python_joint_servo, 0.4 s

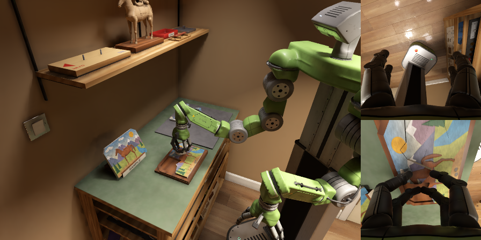R joints 27 -1 46 72 118 153 -40, 473 -384 881, 3 3 -100, -64 77 0, 34, tips 18 -24 146, 18 26 147, -18 6 141, -18 -6 141. L joints -4 -47 75 89 108 161 -129, 357 180 908, 0 0 -100, 49 -87 0, 126, tips 18 74 147, 18 -74 147, -18 -74 147, -18 74 147. Torso joints 711. Base. Camera 791 549 1680, -27 -81 -52, -95 31 1
right.servo_j([0.467, -0.025, 0.795, 1.250, 2.062, 2.669, -0.693])
right.gripper.move(0.034)
right.move_thumb(0.018, -0.024, 0.146)
right.move_index(0.018, 0.026, 0.147)
right.move_middle(-0.018, 0.006, 0.141)
right.move_ring(-0.018, -0.006, 0.141)
left.servo_j([-0.063, -0.822, 1.312, 1.561, 1.890, 2.810, -2.243])
left.gripper.move(0.126)
left.move_thumb(0.018, 0.074, 0.147)
left.move_index(0.018, -0.074, 0.147)
left.move_middle(-0.018, -0.074, 0.147)
left.move_ring(-0.018, 0.074, 0.147)
torso.move(0.711)
base.move(0.000, 0.000, 0.000)

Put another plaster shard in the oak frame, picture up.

right.servo_j([0.348, 0.056, 0.769, 1.158, 2.135, 2.589, -0.887])
right.gripper.move(0.019)
right.move_thumb(0.018, -0.005, 0.139)
right.move_index(0.018, -0.002, 0.136)
right.move_middle(-0.018, -0.001, 0.138)
right.move_ring(-0.018, 0.000, 0.138)
left.servo_j([-0.063, -0.824, 1.312, 1.563, 1.890, 2.810, -2.243])
